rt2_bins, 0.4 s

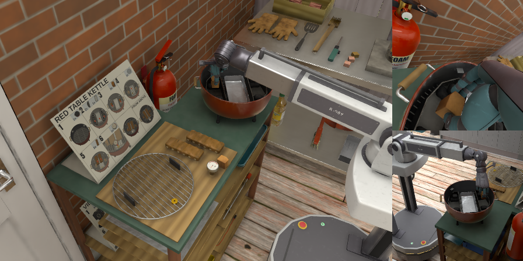R 742 -161 1063, -1 0 -100, 51 -86 -1, 33, tips 15 23 122, 24 71 123, 6 70 123, -8 29 64, -17 31 57. Base. Camera 315 977 1981, 29 -64 -71, -91 -42 1

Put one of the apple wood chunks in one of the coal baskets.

0 128 127 112 128 128 124 206 128 128 128 128 128 128 128 128 128 128 128 128 128 128 128 128 128 128
